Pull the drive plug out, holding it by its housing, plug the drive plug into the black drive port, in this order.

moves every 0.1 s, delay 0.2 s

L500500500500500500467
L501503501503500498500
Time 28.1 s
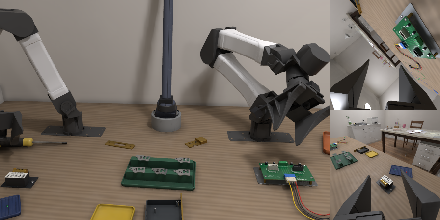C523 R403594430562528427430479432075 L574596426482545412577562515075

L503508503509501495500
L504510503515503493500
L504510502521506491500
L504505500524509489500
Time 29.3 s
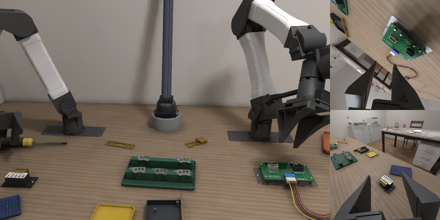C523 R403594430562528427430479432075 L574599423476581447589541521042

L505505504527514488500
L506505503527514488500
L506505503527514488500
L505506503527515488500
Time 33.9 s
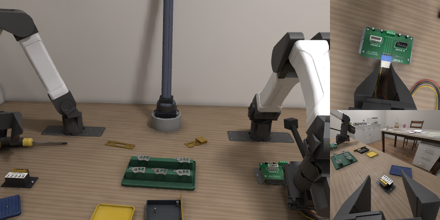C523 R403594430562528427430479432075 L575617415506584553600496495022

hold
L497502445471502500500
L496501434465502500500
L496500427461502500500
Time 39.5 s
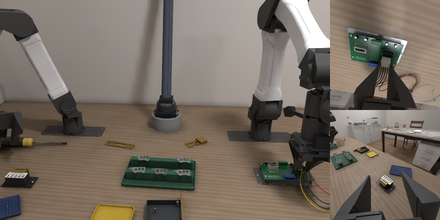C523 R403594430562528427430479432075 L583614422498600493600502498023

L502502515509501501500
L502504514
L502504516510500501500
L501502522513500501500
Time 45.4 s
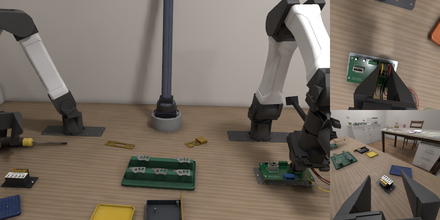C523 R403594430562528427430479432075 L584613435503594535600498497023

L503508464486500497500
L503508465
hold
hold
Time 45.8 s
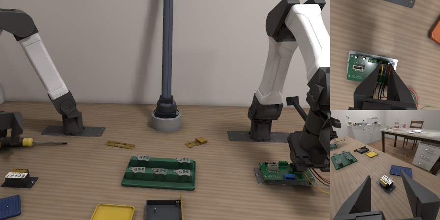C523 R403594430562528427430479432075 L585613433503595532600497497023

hold
hold
hold
hold
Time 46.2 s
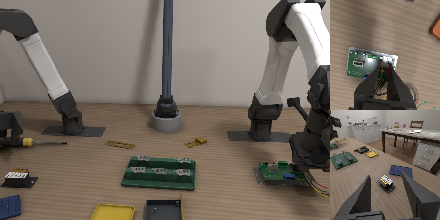C523 R403594430562528427430479432075 L585613431504595530600497497023

hold
L501508477486501499500
L500507478481501501500
L499506478475501502500
L499505477469501503500
L498503478467501503500
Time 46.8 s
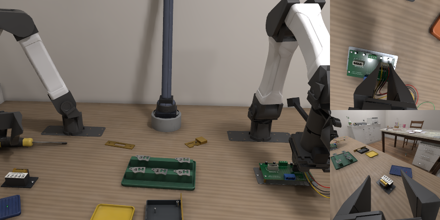C523 R403594430562528427430479432075 L585613430504596529600497497023

L498501478468501503500
L498500480471500504500
L499499481476500503500
L499500482481501503500
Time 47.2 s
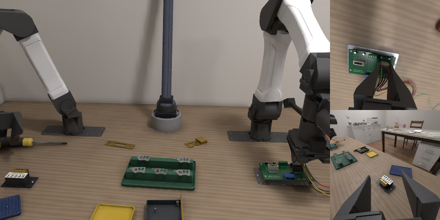C523 R403594430562528427430479432075 L585613430504600509600496497023

hold
hold
hold
L500500484
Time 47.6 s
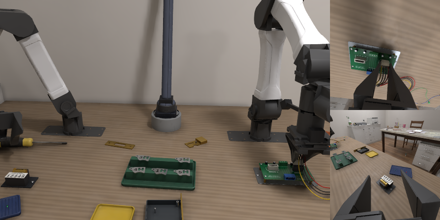C523 R403594430562528427430479432075 L584613430502600496600498498023

L499495493495501502490
L496485507502501504500
L495478512508501506500
L496473508513501508500
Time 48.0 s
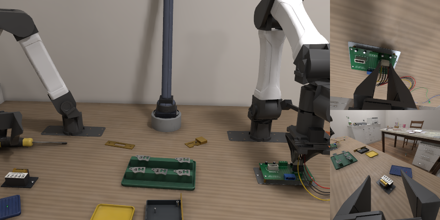C523 R403594430562528427430479432075 L584613430502600495600498498023

L499474496513501508500
L501485483511500508500
L502498484507500507500
L501505493503500505500
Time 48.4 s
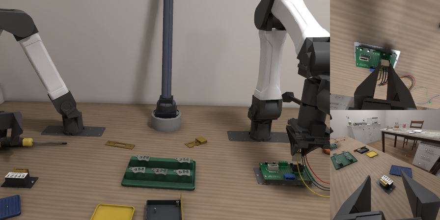C523 R403594430562528427430479432075 L583608430498600501600502498022

L500507502499501503500
L499505505497501502500
L499506507
hold
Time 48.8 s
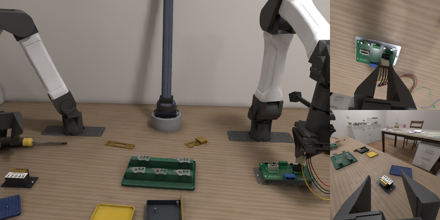C523 R403594430562528427430479432075 L584608426494600506600506498022

hold
hold
hold
hold
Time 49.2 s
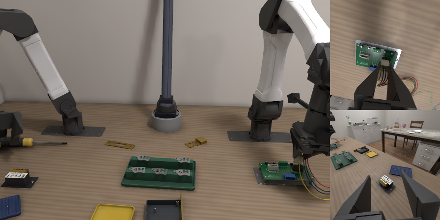C523 R403594430562528427430479432075 L584609428494600506600507498022

L501503500497500501500
L502507500496500501500
L502509501
L502509500
L505508495495501500500
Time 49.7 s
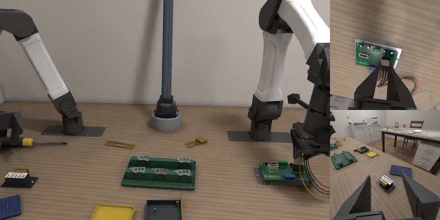C523 R403594430562528427430479432075 L584610428494600506600506498022

L509510490494501498500
L516510483490501494500
L521510476486502491500
L519511474482502492500
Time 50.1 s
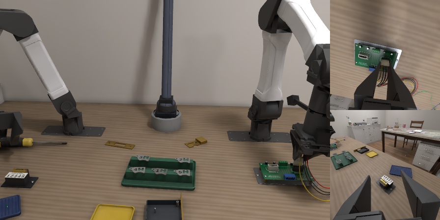C523 R403594430562528427430479432075 L584611428493600504600507498022

L514510475480502493500
L510509475479501495500
L506509477480501497500
L503509483486501499500
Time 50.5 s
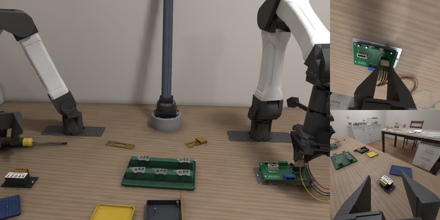C523 R403594430562528427430479432075 L585611428495600499600505498022

L501509490491501500500
L501505495495501501500
L502502499498501500500
L502501499
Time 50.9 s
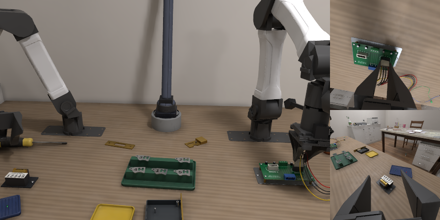C523 R403594430562528427430479432075 L584612428496599491600504497022

L502501499
hold
L502501499
L502503501499501500500
L501511508503500500500
L501521516508500499500
L499531524513500499500
L497540531517500499500
L495545535519500499500
L495549539520499499500
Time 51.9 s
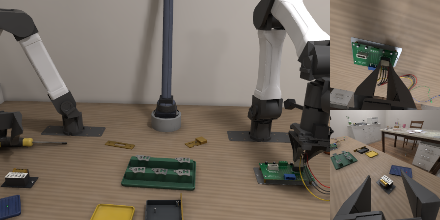C523 R403594430562528427430479432075 L584612428496600491600504497022

L495547537520499499500
L495545537
hold
L496539535518500500500
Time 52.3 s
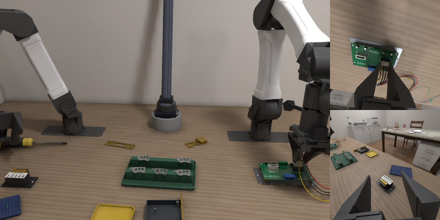C523 R403594430562528427430479432075 L584614429497600493600503497022

L498528525513500499500
L500515513507500498500
L503500502502500497500
L505488493497499496500
L505486493496499496500
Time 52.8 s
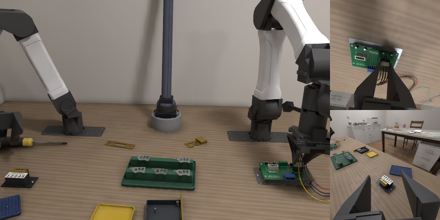C523 R403594430562528427430479432075 L584613428499600491600501497022

L505487493
L504492497499499497500
L503497500501499497500
L502499500
hold
hold
L502499501501499498518
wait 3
L501498501501500499520
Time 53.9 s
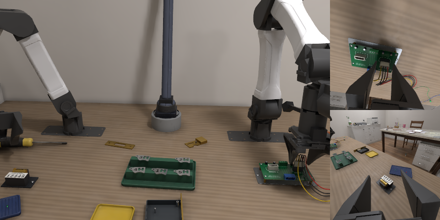C523 R403594430562528427430479432075 L584613428499600491600500498040

L499495505502500501500
L498490508502501502500
L498479508497501503500
L498466506491502503500
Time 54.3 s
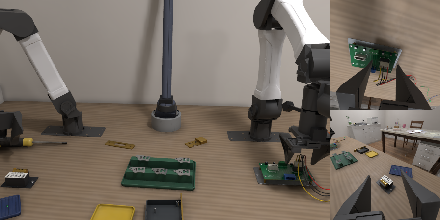C523 R403594430562528427430479432075 L584613428499600492600500498060

L498459504484502503500
L499457503479501502500
L499463502477502502500
L498469502478502502500
